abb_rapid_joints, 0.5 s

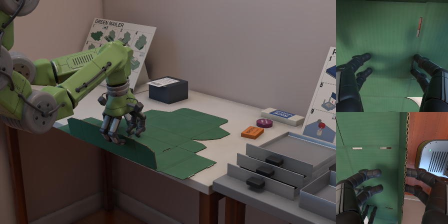R joints -12 -30 61 77 136 123 -33, 445 -127 836, 16 1 -99, -99 -3 -16, 40, tips 18 -27 130, 18 29 131, -18 29 131, -18 -26 131. L joints -22 19 23 57 138 122 72, 543 9 797, 1 -1 -100, -3 100 -1, 88, tips 18 52 147, 18 -52 147, -18 -53 147, -18 52 147. Torso joints 710. Base. Camera -405 -1137 1373, 67 66 -33, 70 -71 -1
T_ROB_R: MoveAbsJ [-11.9,-30.2,60.7,77.4,136.0,122.6,-32.6], vmax, fine, tool0;
T_ROB_R: g_MoveTo 39.6;
T_ROB_R: Set_thumb [18.4,-26.7,130.1];
T_ROB_R: Set_index [18.4,28.9,130.9];
T_ROB_R: Set_middle [-18.4,28.8,130.9];
T_ROB_R: Set_ring [-18.4,-26.5,130.5];
T_ROB_L: MoveAbsJ [-21.8,18.7,23.1,57.2,138.3,122.2,71.6], vmax, fine, tool0;
T_ROB_L: g_MoveTo 87.9;
T_ROB_L: Set_thumb [18.3,52.0,146.5];
T_ROB_L: Set_index [18.4,-51.9,146.7];
T_ROB_L: Set_middle [-18.4,-52.9,146.7];
T_ROB_L: Set_ring [-18.4,51.7,146.7];
Set_torso [709.5];
Set_base [0.0,0.0,0.0];

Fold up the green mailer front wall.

T_ROB_R: MoveAbsJ [-10.2,-14.2,56.1,62.7,136.7,122.6,-34.1], vmax, fine, tool0;
T_ROB_R: g_MoveTo 33.8;
T_ROB_R: Set_index [18.4,22.9,129.7];
T_ROB_R: Set_middle [-18.4,23.1,129.0];
T_ROB_R: Set_ring [-18.4,-26.7,130.6];
T_ROB_L: MoveAbsJ [-22.1,19.0,21.4,56.5,139.3,119.6,72.9], vmax, fine, tool0;
T_ROB_L: g_MoveTo 87.6;
T_ROB_L: Set_thumb [17.8,50.5,147.4];
T_ROB_L: Set_index [18.4,-54.2,147.8];
T_ROB_L: Set_middle [-18.4,-52.1,146.8];
T_ROB_L: Set_ring [-18.4,50.2,147.1];
Set_torso [708.5];
Set_base [-0.1,-0.1,0.0];
